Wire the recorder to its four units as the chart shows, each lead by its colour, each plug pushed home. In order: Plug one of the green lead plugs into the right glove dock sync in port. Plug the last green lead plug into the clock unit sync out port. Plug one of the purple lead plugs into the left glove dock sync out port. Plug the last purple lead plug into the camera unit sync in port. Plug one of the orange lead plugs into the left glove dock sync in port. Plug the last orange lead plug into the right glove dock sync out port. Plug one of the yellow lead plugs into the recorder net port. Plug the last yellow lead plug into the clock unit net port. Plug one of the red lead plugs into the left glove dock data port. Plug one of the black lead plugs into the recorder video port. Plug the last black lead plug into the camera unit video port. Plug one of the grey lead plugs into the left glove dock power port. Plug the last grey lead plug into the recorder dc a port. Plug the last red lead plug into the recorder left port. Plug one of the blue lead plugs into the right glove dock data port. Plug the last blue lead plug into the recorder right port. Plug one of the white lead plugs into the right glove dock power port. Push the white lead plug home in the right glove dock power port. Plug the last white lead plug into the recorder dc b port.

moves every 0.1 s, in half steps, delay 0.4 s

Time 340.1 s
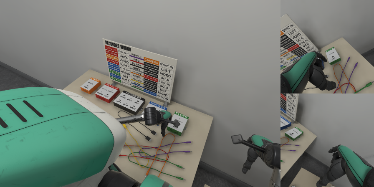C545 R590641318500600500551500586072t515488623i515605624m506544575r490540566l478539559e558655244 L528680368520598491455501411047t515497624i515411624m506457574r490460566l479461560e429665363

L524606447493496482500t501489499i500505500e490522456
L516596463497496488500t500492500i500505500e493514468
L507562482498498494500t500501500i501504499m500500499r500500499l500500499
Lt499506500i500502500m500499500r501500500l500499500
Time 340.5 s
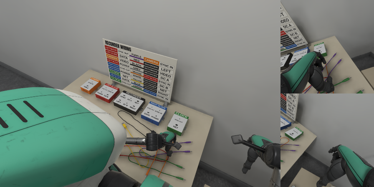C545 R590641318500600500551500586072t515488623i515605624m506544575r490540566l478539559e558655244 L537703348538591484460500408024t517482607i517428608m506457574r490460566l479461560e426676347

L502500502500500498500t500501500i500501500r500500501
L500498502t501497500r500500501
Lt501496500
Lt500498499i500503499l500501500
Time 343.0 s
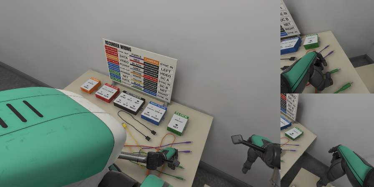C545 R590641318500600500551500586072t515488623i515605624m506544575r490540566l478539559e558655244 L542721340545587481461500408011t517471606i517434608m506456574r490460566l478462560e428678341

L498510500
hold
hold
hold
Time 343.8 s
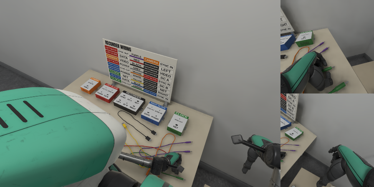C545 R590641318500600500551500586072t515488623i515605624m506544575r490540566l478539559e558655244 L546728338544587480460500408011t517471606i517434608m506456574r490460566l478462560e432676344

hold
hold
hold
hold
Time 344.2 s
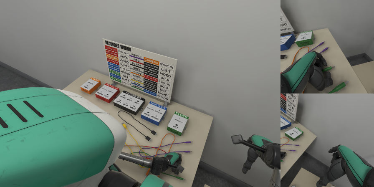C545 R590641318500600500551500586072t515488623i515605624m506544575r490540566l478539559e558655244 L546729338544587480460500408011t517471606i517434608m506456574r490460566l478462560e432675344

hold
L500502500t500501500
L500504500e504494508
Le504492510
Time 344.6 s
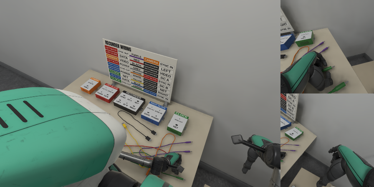C545 R590641318500600500551500586072t515488623i515605624m506544575r490540566l478539559e558655244 L546729338544587480460500408011t517471606i517434608m506456574r490460566l478462560e433675345

L500504500
Lt500500501
hold
hold
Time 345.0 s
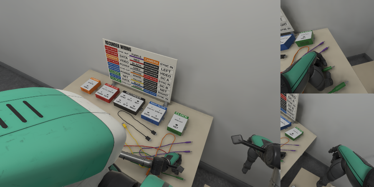C545 R590641318500600500551500586072t515488623i515605624m506544575r490540566l478539559e558655244 L546729338544587481460500408011t518472606i517434608m506456574r490460566l478462560e433674346

Li500501500
Lt500496500i501504500
Li501505500
Lt500496500i501505500
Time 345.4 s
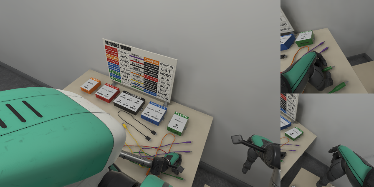C545 R590641318500600500551500586072t515488623i515605624m506544575r490540566l478539559e558655244 L546729338544587480460500408011t518471606i517434608m506456574r490460566l478462560e433674346

Li500505500
Lt499498500i500505500
Li500505500
L500500500t499497500i500505500
L500496500i500504500
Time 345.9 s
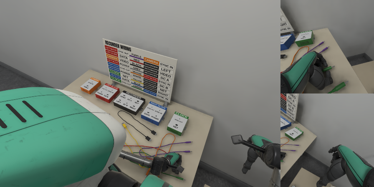C545 R590641317500600500551500586072t515488623i515605624m506544575r490540566l478539559e558655244 L546729338544587480460500408005t518468606i519439608m506456574r490460566l478462560e433674346

L500488500t500501500i500501500
L500478500t500498499i500503498m500500499r500500499l501499499
L500470500t501496498i501504497m500500497r500500497l501500497
L500466500t500496499i500503499
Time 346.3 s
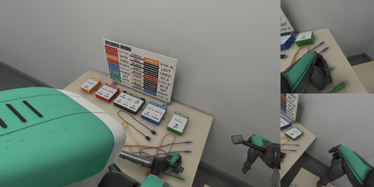C545 R590641318500600500551500586072t515488623i515605624m506544575r490540566l478539559e558655244 L546729338544587480460500408001t518466606i519444608m506456574r490460566l478462560e433674346

L500470500m500500497r500500497l500500497
L500484500i501503499m500500497r500500497l500500497
L500496500m500500497
Lm500500497r500499498l500499498
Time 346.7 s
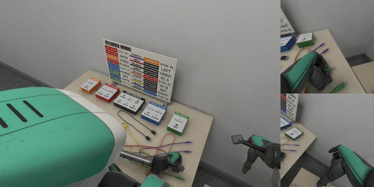C545 R590641318500600500551500586072t515488623i515605624m506544575r490540566l478539559e558655244 L546725338544587480460500408000t518465606i519445608m506456573r490460565l479461559e433674347

hold
hold
Li500503498m500499499r500499499l500499499
hold
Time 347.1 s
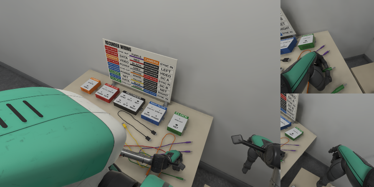C545 R590641318500600500551500586072t515488623i515605624m506544575r490540566l478539559e558655244 L546721338544587480460500408000t518465606i519445608m507456569r490460561l479461555e433673348

hold
hold
hold
hold
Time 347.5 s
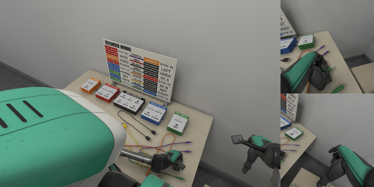C545 R590641318500600500551500586072t515488623i515605624m506544575r490540566l478539559e558655244 L547721338544587480460500408000t518465606i519445608m507456567r490459560l478460554e433673348

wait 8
L490458508507512512500t501496498i501504497m500500499r499499499e503484530
L477416513513526527500m500500498r499499498l500499499e508468552
L467390521519536535500t501494497i501506497m500500497l500499498e513454565
L461392522522538539500t501493497i501507497r500499498e515446563
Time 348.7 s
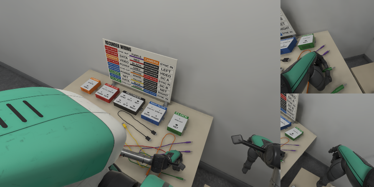C545 R590641318500600500551500586072t515488623i515605624m506544575r490540566l478539559e558655244 L547721338544587480460500408000t518465606i519445608m507455566r490459559l478459553e433673348

L455394528528542539500t500492497i501508496e517440563
L451396528532544539500t501491496i502509495e515436561
L447398532534544538500t501490495i502510494
L447400532536544536500t501489494i502511493r500500499
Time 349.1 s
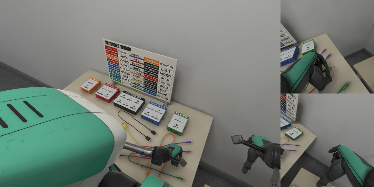C545 R590641318500600500551500586072t515488623i515605624m506544575r490540566l478539559e558655244 L541706342525595484445501417000t518465606i519445608m507455564r490458557l478458552e435666359

L446402534541544534500
L447404530543544530500
L447404530547544526500
L451402528549542524500e492420544
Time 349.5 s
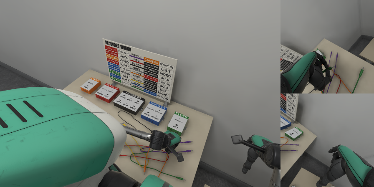C545 R591641318500600500551500586072t515488623i515605624m506544575r490540566l478539559e558655244 L530686349499600504422501437000t518464606i521446608m507455563r490457557l478458551e437653371

L455402524553538520500e492416538
L459402520555536518500e493418532
L465402517557532515500e493420524
L471404515560528513500e493420520
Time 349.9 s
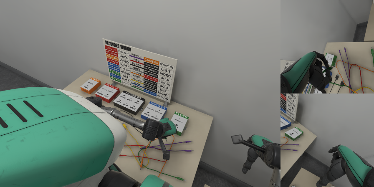C545 R591641318500600500551500586072t515488623i515605624m506544575r490540566l478539559e558655244 L519666357487592537407501464000t518465606i521446609m507455563r490457556l478458551e435639380

L480402509562524509500e497418512
L484404505562522505500e494418510
L486404503562522501500
L488410503558518501500t501490495i499510493m500499499
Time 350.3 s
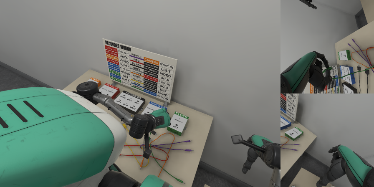C545 R590641318500600500551500586072t515488623i515605624m506544575r490540566l478539559e558655244 L512646362492569572401501488000t518465606i521446609m507455563r490457556l478458551e434622386

L492418504538512500500t501494497i499507495
L496428502t501495497i497506495
L500434500i496505496
L500438498t502494497i499505497
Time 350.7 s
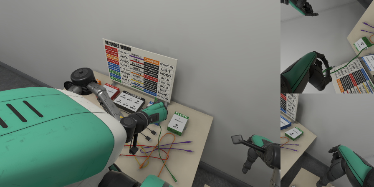C545 R591641318500600500551500586072t515488623i515605624m506544575r490540566l478539559e558655244 L509625365505532595400501505000t518465606i522446609m507455563r490457556l478458551e431607387

L500442498i501504498e500472496
L500446500e498472494
L500446500
L498444500
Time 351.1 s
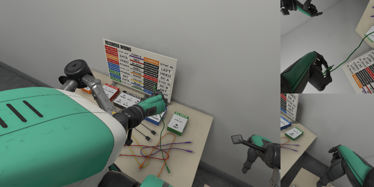C545 R590641318500600500551500586072t515488623i515605624m506544575r490540566l478539559e558655244 L509610365508521598400500509001t519466607i519446608m507454562r490457556l478458551e430600387

L498444498
L500442500
L500434500
L498424500
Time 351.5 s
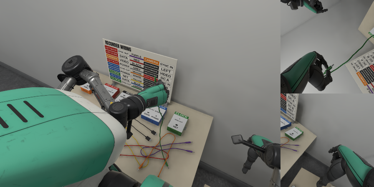C545 R591641318500600500551500586072t515488623i515605624m506544575r490540566l478539559e558655244 L509600365508521598400500508001t519466607i519446608m507454562r490457556l478458551e430596386

L498412498t501493496e493444482
L500406498t501492495i501506497e485432477
L498406498500500500500t501490495e487440477
L498418498t500489494i501508496e497460480
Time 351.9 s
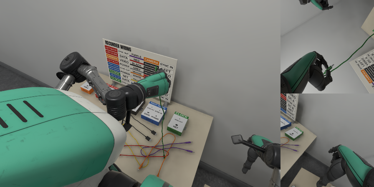C545 R591641318500600500551500586072t515488623i515605624m506544575r490540566l478539559e558655244 L509586365508521598400500508001t519466607i519446608m507454562r490457556l478458551e430590384

L500438500t500488494i501509495e501474486
L500458502t501487493i502510494
L500478502t501489494i502509495
Lt500492496i501505497
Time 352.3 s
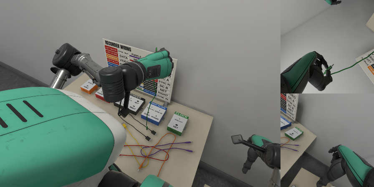C545 R590641318500600500551500586072t515488623i515605624m506544575r490540566l478539559e558655244 L509570365508521598400500508001t519466607i519446608m507454562r490457556l478458551e429580380

Lt500493496
hold
hold
hold
